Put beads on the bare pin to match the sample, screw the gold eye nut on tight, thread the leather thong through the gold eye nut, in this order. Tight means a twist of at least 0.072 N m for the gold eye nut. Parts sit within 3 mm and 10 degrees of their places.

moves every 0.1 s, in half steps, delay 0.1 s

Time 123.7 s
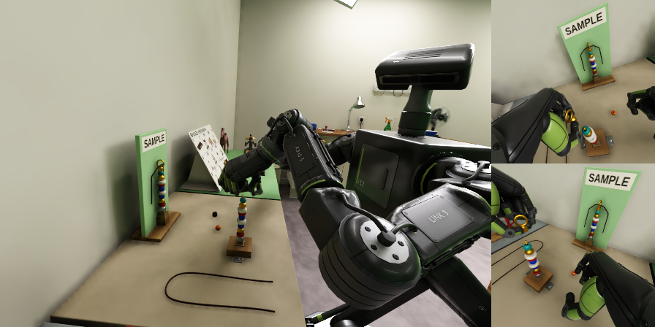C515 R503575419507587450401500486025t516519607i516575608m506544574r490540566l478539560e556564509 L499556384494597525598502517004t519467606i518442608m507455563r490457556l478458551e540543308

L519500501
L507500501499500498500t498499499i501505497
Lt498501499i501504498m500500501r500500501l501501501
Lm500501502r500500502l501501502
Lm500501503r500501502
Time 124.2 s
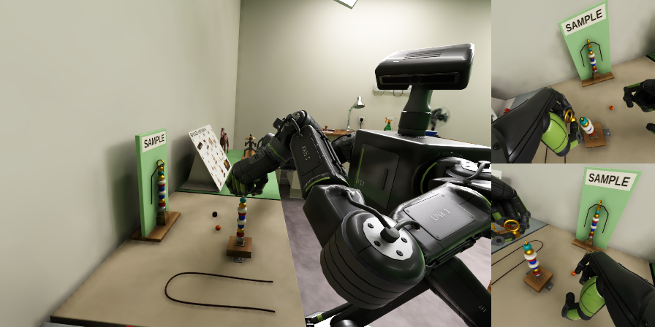C515 R503575419507587450401500486025t516519607i516575608m506544574r490540566l478539560e556564509 L502557384495597525598500519005t517468606i518442608m507455563r490457556l478459551e540542307

Lr500501502
hold
hold
L501498506498500501500
L500498513497500504500
L499500519494500506500
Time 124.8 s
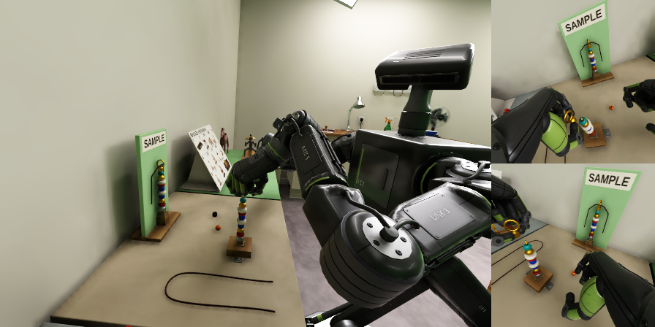C515 R503575419507587450401500486025t516519607i516575608m506544574r490540566l478539560e556564509 L502557384495597524598501519004t517469606i519443608m507456566r490458559l479459553e540542308

L497504520494500506500
L498508513
L500510504498500501500
L502512499
L504512498
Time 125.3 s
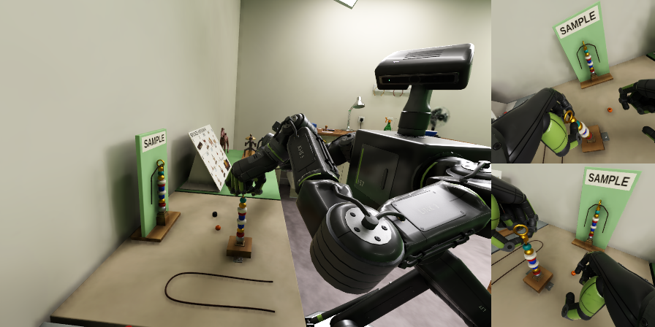C515 R503575419507587450401500486025t516519607i516575608m506544574r490540566l478539560e556564509 L501559388492598520598504518004t517469606i519443608m507456566r490458559l479459553e538542312

L504510498
Lt501499500i500501500m500500501l500500501
L502500499t501498500i500501500
L502498499501504502500
L502498499501528502500t500498500i500502500
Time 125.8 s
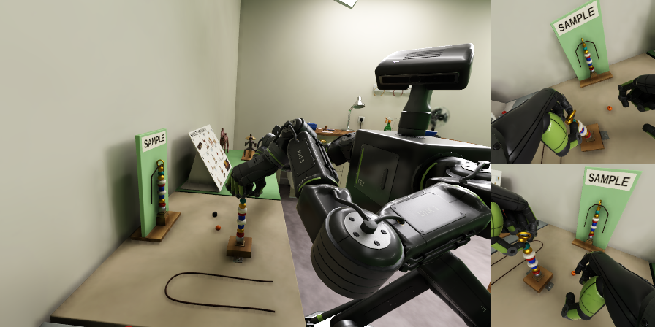C515 R503575419507587450401500486025t516519607i516575608m506544574r490540566l478539560e556564509 L501561388492598520598504518003t517468606i519445607m507456566r490458559l478459554e538543312

L501498497500556500500
L501498497500568500500t500498499i500503499
L501496497501566502500t500498499m500500499l501500499
L501498497501542502500t501497499i501504498m500500498r500499498
L502498499t501496499i501504499l500499498
